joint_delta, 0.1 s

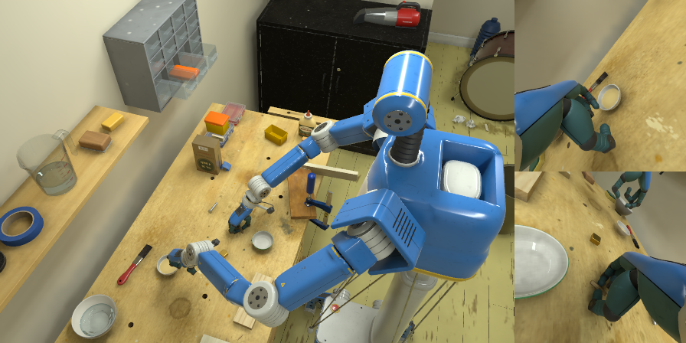R joints 40 27 -67 71 49 -32 4, 562 -19 -4, 0 0 -100, 66 75 0, 3, tips 18 32 106, 19 55 107, 6 43 74. L joints 44 47 -60 73 40 -42 38, 672 252 86, 1 7 -100, -99 15 0, 22, tips 16 -21 107, 17 -73 108, 6 -44 74. Torso joints 816. Base. Camera 147 856 1436, 24 -62 -75, -94 -33 -2

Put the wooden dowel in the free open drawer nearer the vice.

R499501500501499499500500t500499500i500497500m500500500 L500500500500500500500501t500500500i500500500m500500500 B500500500
